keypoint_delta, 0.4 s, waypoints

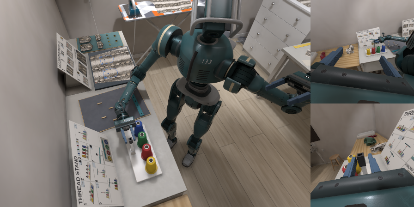R -121 904 464, 35 8 -93, -94 0 -35, 34. L 472 530 464, -91 33 -26, -13 38 92, 110. Base. Camera 1080, 1 79 62, 100 -1 0

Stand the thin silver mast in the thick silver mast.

R480489577473514487473548507 L500500500 B500500500
